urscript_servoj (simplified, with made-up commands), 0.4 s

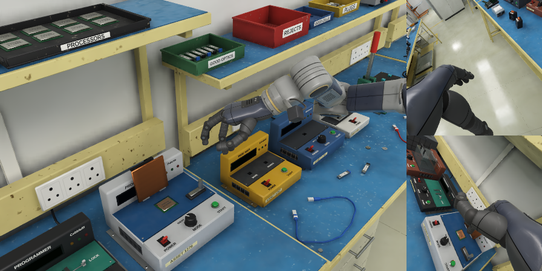R joints 88 69 -61 108 34 -90 48, 434 -534 322, 17 -19 -97, 63 -74 25, 0, tips 79 76 78, 21 54 125, 4 102 125, -13 103 122, -29 102 104. L joints 20 105 -71 99 -107 94 -95, 473 -9 386, -2 -18 -98, -100 -7 3, 96, tips 15 12 123, 21 -106 124, 4 -106 125, -13 -107 122, -28 -104 102. Torso joints 623. Camera 979 -38 836, -57 -61 -54, -72 69 -2
right: servoj([1.5377, 1.2130, -1.0649, 1.8934, 0.5954, -1.5781, 0.8299])
right: rq_move(255)
right: set_thumb([0.079, 0.076, 0.078])
right: set_index([0.021, 0.054, 0.125])
right: set_middle([0.004, 0.102, 0.125])
right: set_ring([-0.013, 0.103, 0.122])
right: set_little([-0.029, 0.102, 0.104])
left: servoj([0.3446, 1.8283, -1.2323, 1.7221, -1.8676, 1.6376, -1.6582])
left: rq_move(0)
left: set_thumb([0.015, 0.012, 0.123])
left: set_index([0.021, -0.106, 0.124])
left: set_middle([0.004, -0.106, 0.125])
left: set_ring([-0.013, -0.107, 0.122])
left: set_little([-0.028, -0.104, 0.102])
set_torso([0.623])

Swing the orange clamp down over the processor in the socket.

right: servoj([1.4701, 1.1811, -1.1810, 1.6504, 0.2508, -1.4329, 0.9850])
right: set_thumb([0.076, 0.077, 0.077])
right: set_little([-0.028, 0.101, 0.105])
left: servoj([0.3448, 1.8303, -1.2299, 1.7211, -1.8655, 1.6396, -1.6592])
